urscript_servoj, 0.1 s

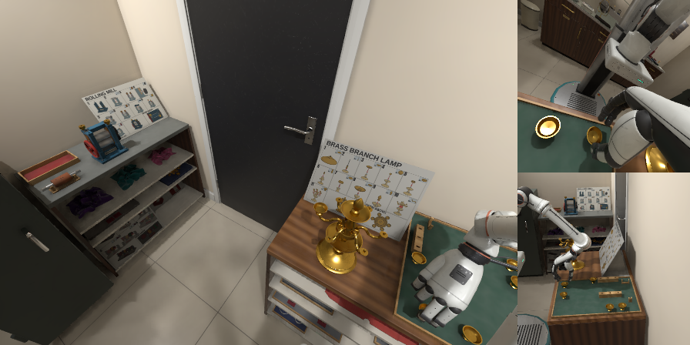R joints 14 38 96 -28 101 152, 483 -113 851, -1 0 -100, -95 32 1, 50, tips 22 31 177, 33 103 178, 9 103 178, -14 57 94, -30 56 84. Torso joints 517. Base. Camera 13 201 1591, 63 40 -67, 53 -85 0
servoj([0.2398, 0.6560, 1.6688, -0.4949, 1.7657, 2.6567])
rq_move(161)
set_thumb([0.022, 0.031, 0.177])
set_index([0.033, 0.103, 0.178])
set_middle([0.009, 0.103, 0.178])
set_ring([-0.014, 0.057, 0.094])
set_little([-0.030, 0.056, 0.084])
set_torso([0.517])
set_base([0.000, 0.000, 0.0000])

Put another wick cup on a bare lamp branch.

servoj([0.2400, 0.6812, 1.6699, -0.4786, 1.7276, 2.6721])
rq_move(160)
set_middle([0.009, 0.102, 0.178])
set_ring([-0.014, 0.057, 0.093])
set_little([-0.030, 0.056, 0.085])
set_base([0.000, 0.000, -0.0004])
